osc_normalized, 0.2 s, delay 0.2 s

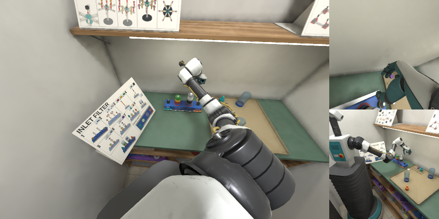R 424 -625 160, -1 0 -100, 11 -99 0, 46, tips 15 16 125, 24 78 125, 6 77 125, -10 40 66, -21 39 60. Base. Head -38 50. Camera 61 -52 669, 49 -39 -78, -62 -79 1

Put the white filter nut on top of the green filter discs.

[0.000, 0.000, 0.000, 0.000, 0.000, 0.000, 0.03, 0.000, 0.000, 0.000, 0.000, 0.000, 0.000, 0.000, 0.000, 0.000, 0.000, 0.000, 0.000, 0.000, 0.000, 0.000, -0.144, -0.169, -0.019, 0.000, 0.000]
